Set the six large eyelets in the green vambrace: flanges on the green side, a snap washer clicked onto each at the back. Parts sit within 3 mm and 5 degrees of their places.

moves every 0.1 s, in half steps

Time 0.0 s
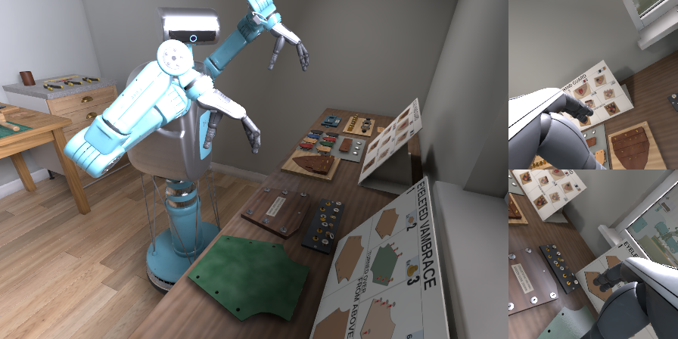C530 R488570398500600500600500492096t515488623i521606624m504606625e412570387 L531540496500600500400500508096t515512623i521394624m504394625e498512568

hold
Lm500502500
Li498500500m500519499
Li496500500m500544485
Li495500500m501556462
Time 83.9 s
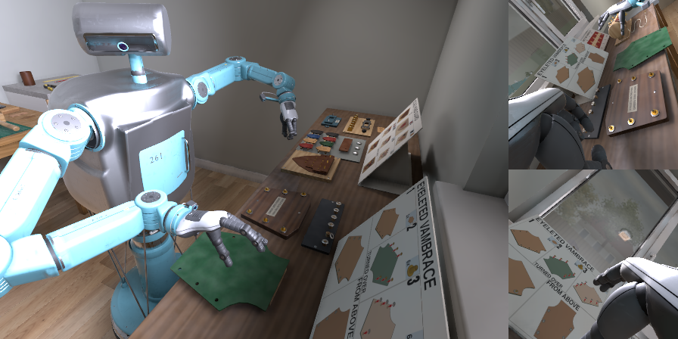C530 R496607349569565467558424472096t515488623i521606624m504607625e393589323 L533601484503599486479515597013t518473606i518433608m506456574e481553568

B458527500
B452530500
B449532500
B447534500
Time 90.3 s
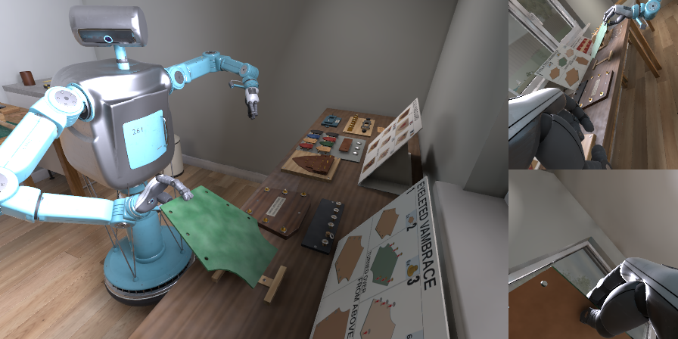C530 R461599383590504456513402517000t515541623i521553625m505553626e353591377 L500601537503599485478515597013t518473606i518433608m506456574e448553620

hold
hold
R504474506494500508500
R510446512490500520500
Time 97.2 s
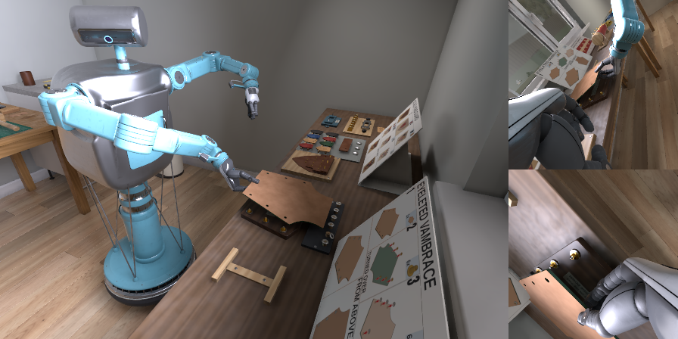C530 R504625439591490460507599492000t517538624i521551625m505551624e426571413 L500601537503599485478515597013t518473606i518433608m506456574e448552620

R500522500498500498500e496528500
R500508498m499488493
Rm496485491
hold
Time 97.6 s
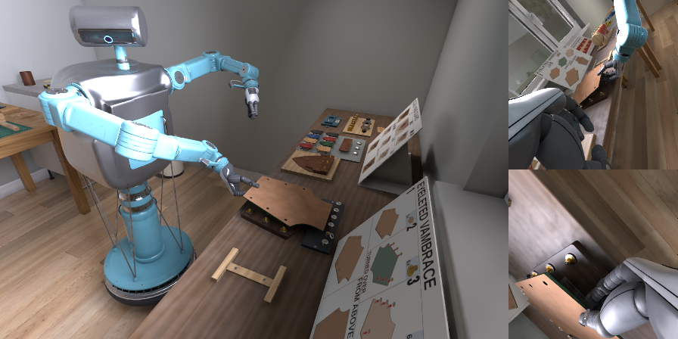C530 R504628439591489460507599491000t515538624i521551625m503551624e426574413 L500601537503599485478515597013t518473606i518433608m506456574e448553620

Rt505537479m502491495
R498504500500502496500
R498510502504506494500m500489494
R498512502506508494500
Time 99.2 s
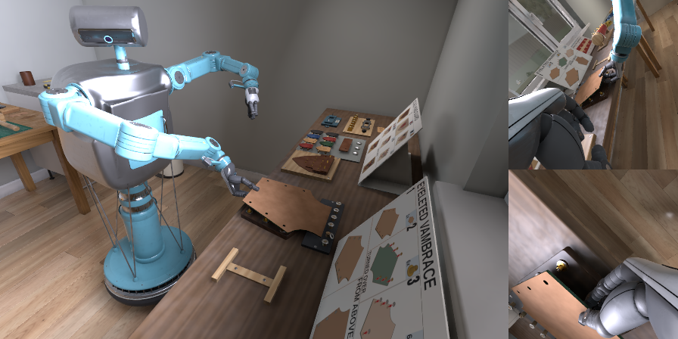C530 R504631439590504456496600500000t516539624i521551625m503551624e425574412 L500601537503599485478515597013t518473606i518433608m506456574e448553620

R500500498514500530500
R500500500514500534500
R502500500516500534500
R502498500516500534500
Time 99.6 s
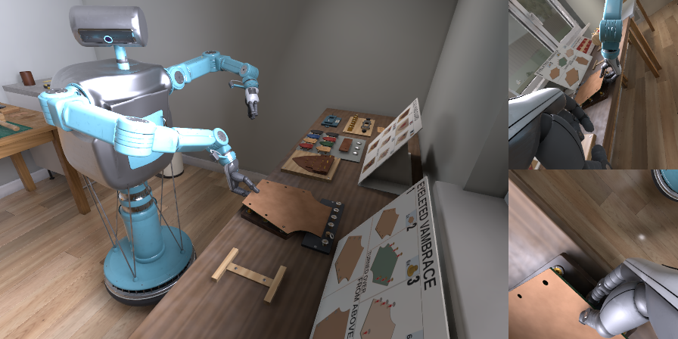C530 R504632439586529458473596511000t516540623i521552625m503552625e425570412 L500601537503599485478515597013t518473606i518433608m506456574e448553620

R502498500514500532500t504535481m502489494
R500498500510500520500
R500500500
R500502498500502502500t503533481i497474485m501487492
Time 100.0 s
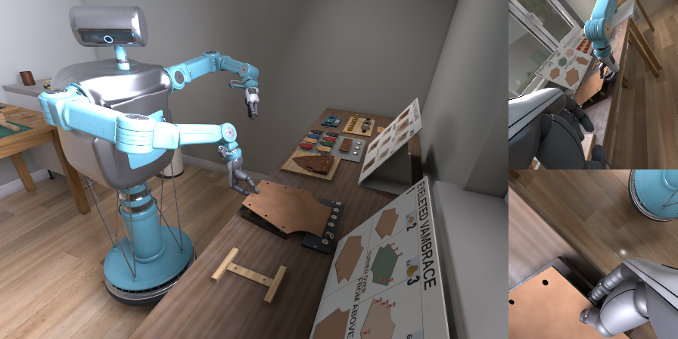C530 R504632439581545461459589518000t516541623i521553625m504553626e426569412 L500601537503599485478515597013t518473606i518433608m506456574e448553620

R500500500
hold
R498500500502500502500t502518493i498486494m503493497
R498500502502500506500t501500500i499500500m501500500
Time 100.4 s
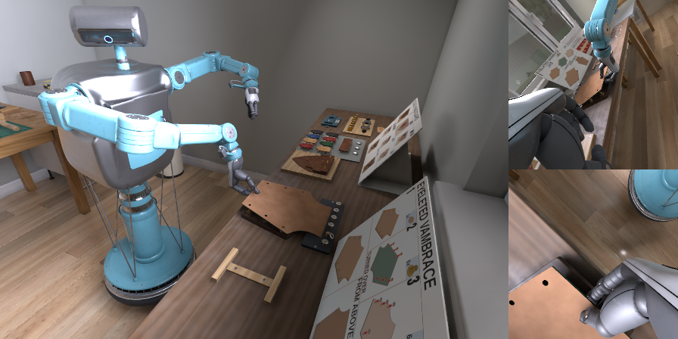C530 R504632439580545461458589519000t515541623i521553625m501553625e426569413 L500601537503599485478515597013t518473606i518433608m506456574e448553620

R496502502502500506500t500499500i500501500m501501500
R494504502502500504500t500499500i501501500m500502500
R492508504t500499499i500501499m500502499
R490508506t500498499i500502499m500502499
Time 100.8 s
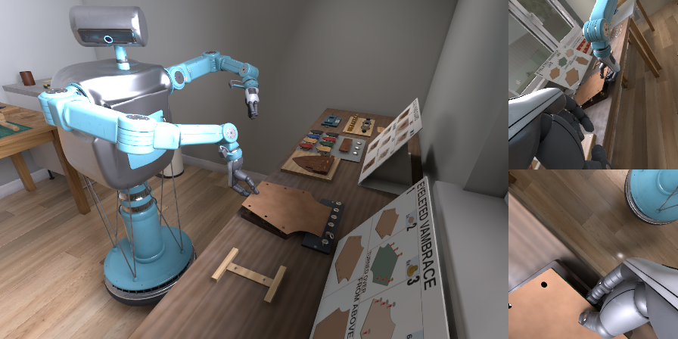C530 R503634439579548461456587520002t515538623i521556626m502556626e426570413 L500601537503599485478515597013t518473606i518433608m506456574e448553620

R488508506t500495500i500505499m500506499
R488506504t500495501i500506500m502504500
R488506504t500497501i500503500
R490508504t500499501
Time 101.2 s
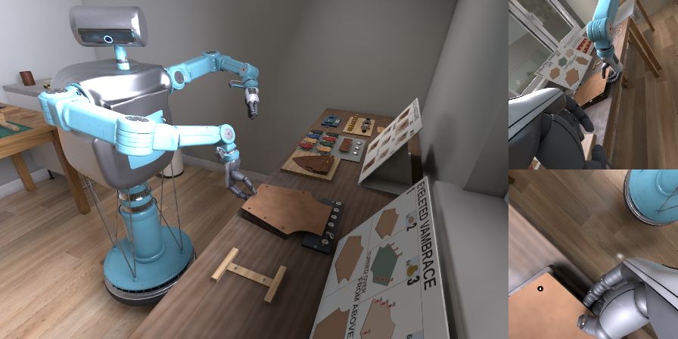C530 R501635441579548461456588520011t515534623i521561625m503561625e426570412 L500601537503599485478515597013t518473606i518433608m506456574e448553620

R490506506i500499500
R490504506
R484500506
R478496510
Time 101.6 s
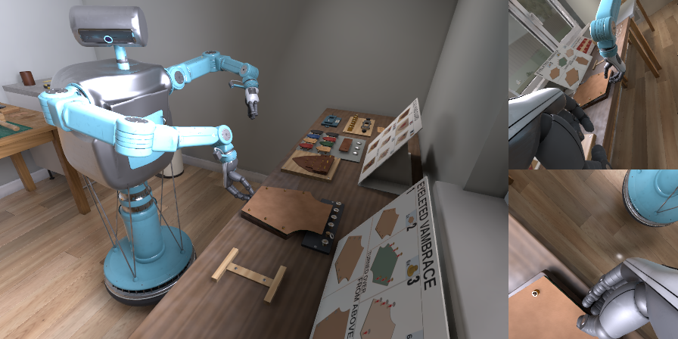C530 R498636442579548461456587520012t515534624i521560625m504561625e425571411 L500601537503599485478515597013t518473606i518433608m506456574e448553620

R470484510e496482488
R464472506
R456462494
R446450476500500498500
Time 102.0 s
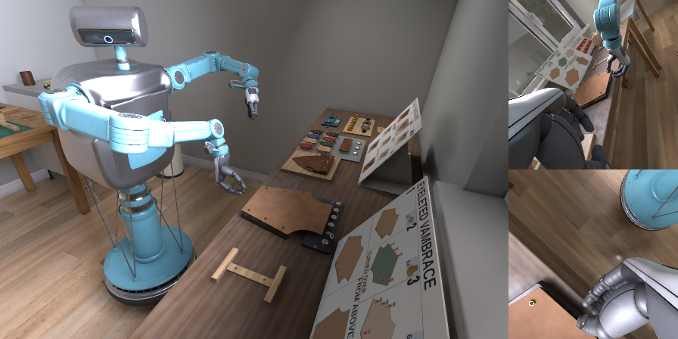C530 R490631443579548461456588520012t515534624i521560625m504561625e423566407 L500601537503599485478515596013t518473606i518433608m506456574e448553620

R442446456498500494500
R443452438498500494500
R449456428496500494500
R451458426496500492500
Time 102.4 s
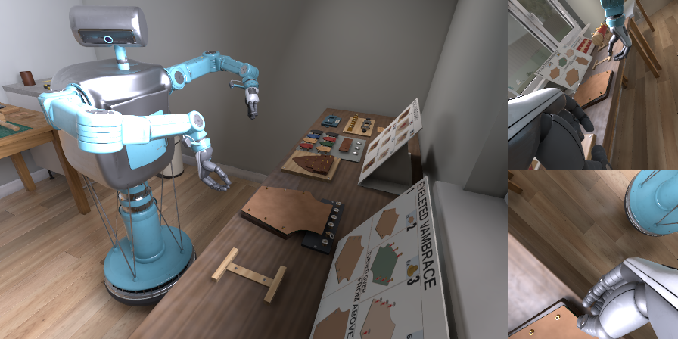C530 R478620431581544461460590518012t515534624i521560625m504561625e412560393 L500601537503599485478515596013t518473606i518433608m506456574e448553620

R449458426498502492500
R449458424498502492500e420472443
R451456424496500492500
R451458426496500494500
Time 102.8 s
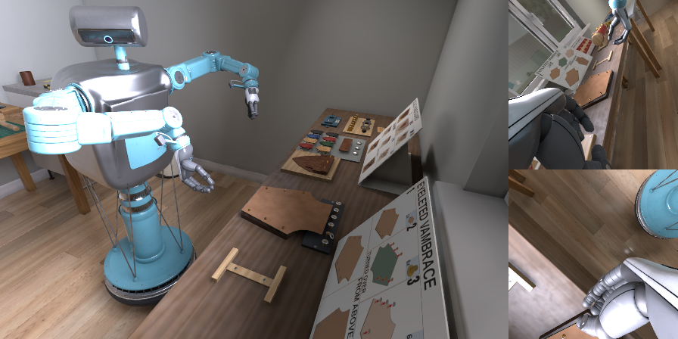C530 R468610416584538460466593516012t515534624i521560625m504561625e395554381 L500601537503599485479515596013t518473606i518433608m506456574e448553620

R455464436498502494500
R468472452498502496500
R482484470498500498500
R494494488
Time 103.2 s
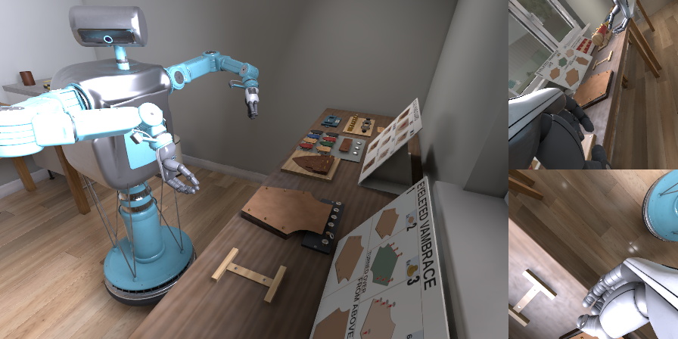C530 R460604405585535459469594515012t515534624i521560625m504561625e381553375 L500601537503599485478515596013t518473606i518433608m506456574e448553620

hold
R500500500
hold
B501499500
B506496500
